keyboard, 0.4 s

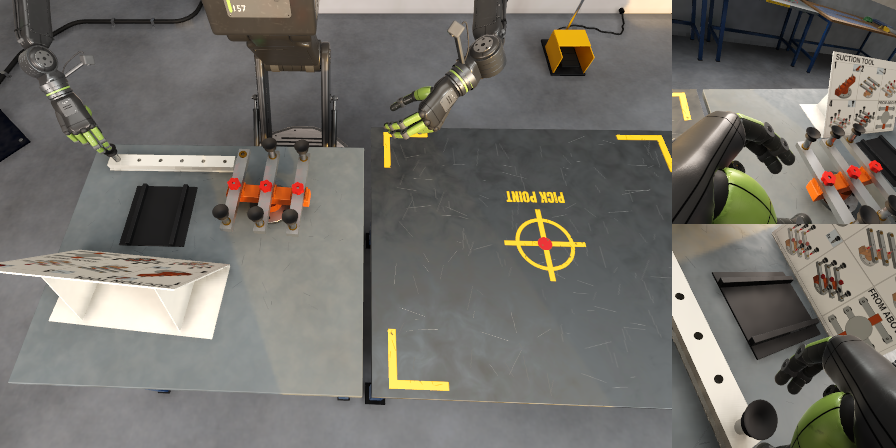R -679 853 706, 0 100 0, 52 0 -85, 54, tips 15 13 124, 23 81 126, 6 81 126, -10 40 66, -22 39 59. L 110 671 604, -80 57 17, 21 0 98, 44, tips 15 -17 124, 24 -76 125, 7 -76 125, -10 -40 66, -21 -39 60. Base. Camera 965, -2 89 45, 100 3 0

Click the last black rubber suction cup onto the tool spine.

R> f30 s1 L> x1
